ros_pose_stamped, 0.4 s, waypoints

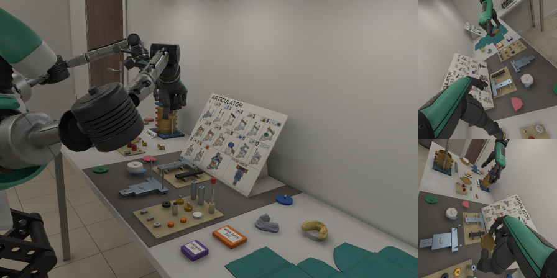R 506 -147 258, 4 -4 -100, 61 79 -1, 21, tips 17 22 106, 17 71 107, 6 45 63, -10 42 56, -22 41 51. L 597 189 262, -1 0 -100, -25 97 0, 96, tips 15 12 123, 24 -105 125, 6 -105 126, -10 -40 66, -21 -39 59. Base. Camera 44 -998 513, 56 77 -31, 82 -57 6
right_pose: {position: {x: 0.5055, y: -0.1473, z: 0.2584}, orientation: {x: 0.321, y: 0.947, z: -0.013, w: 0.025}}
right_gripper: {position: 0.0214}
right_thumb: {thumb_x: 0.0171, thumb_y: 0.0218, thumb_z: 0.1064}
right_index: {index_x: 0.0171, index_y: 0.0712, index_z: 0.1073}
right_middle: {middle_x: 0.0063, middle_y: 0.0453, middle_z: 0.0629}
right_ring: {ring_x: -0.0099, ring_y: 0.0423, ring_z: 0.0562}
right_little: {little_x: -0.0217, little_y: 0.0414, little_z: 0.0511}
left_pose: {position: {x: 0.5965, y: 0.1887, z: 0.2619}, orientation: {x: 0.125, y: -0.992, z: 0.000, w: 0.005}}
left_gripper: {position: 0.0960}
left_thumb: {thumb_x: 0.0155, thumb_y: 0.0121, thumb_z: 0.1228}
left_index: {index_x: 0.0237, index_y: -0.1049, index_z: 0.1246}
left_middle: {middle_x: 0.0060, middle_y: -0.1052, middle_z: 0.1256}
left_ring: {ring_x: -0.0097, ring_y: -0.0403, ring_z: 0.0656}
left_little: {little_x: -0.0215, little_y: -0.0387, little_z: 0.0593}
base: {forward: 0.0000, left: 0.0000, turn_left: 0.000}

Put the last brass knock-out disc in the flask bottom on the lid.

right_pose: {position: {x: 0.5058, y: -0.1458, z: 0.2588}, orientation: {x: 0.327, y: 0.944, z: -0.017, w: 0.028}}
right_gripper: {position: 0.0062}
right_thumb: {thumb_x: 0.0171, thumb_y: 0.0256, thumb_z: 0.1053}
right_index: {index_x: 0.0178, index_y: 0.0663, index_z: 0.1058}
right_middle: {middle_x: 0.0063, middle_y: 0.0445, middle_z: 0.0626}
right_ring: {ring_x: -0.0100, ring_y: 0.0425, ring_z: 0.0559}
right_little: {little_x: -0.0207, little_y: 0.0398, little_z: 0.0528}
left_pose: {position: {x: 0.5971, y: 0.1900, z: 0.2611}, orientation: {x: 0.129, y: -0.992, z: -0.001, w: 0.004}}
left_thumb: {thumb_x: 0.0158, thumb_y: 0.0126, thumb_z: 0.1228}
left_index: {index_x: 0.0242, index_y: -0.1058, index_z: 0.1240}
left_middle: {middle_x: 0.0059, middle_y: -0.1054, middle_z: 0.1256}
left_ring: {ring_x: -0.0097, ring_y: -0.0403, ring_z: 0.0655}
left_little: {little_x: -0.0213, little_y: -0.0387, little_z: 0.0593}
base: {forward: -0.0127, left: 0.0720, turn_left: -0.049}
